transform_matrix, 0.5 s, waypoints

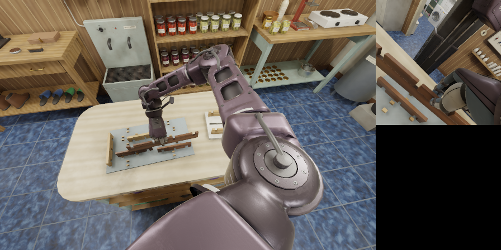R 398 -196 136, 0 1 -100, -87 49 0, 3, tips 13 32 105, 19 47 106, 6 47 106, -8 34 49, -17 32 45. Base. Head -44 55. Camera 103 -54 681, 41 -40 -82, -70 -72 0
matrix: -0.493 -0.870 0.000 0.398 -0.870 0.493 0.007 -0.196 -0.007 0.003 -1.000 0.136; gripper: 0.003; thumb: 0.013 0.032 0.105; index: 0.019 0.047 0.106; middle: 0.006 0.047 0.106; ring: -0.008 0.034 0.049; little: -0.017 0.032 0.045
base: 0.000 0.000 0.000
head: -0.771 0.955

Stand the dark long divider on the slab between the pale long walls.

matrix: -0.717 -0.697 -0.003 0.352 -0.697 0.717 0.000 -0.323 0.002 0.002 -1.000 0.136; gripper: 0.000; thumb: 0.015 0.051 0.096; index: 0.017 0.036 0.102; middle: 0.005 0.039 0.101; little: -0.017 0.032 0.046
head: -0.769 0.955
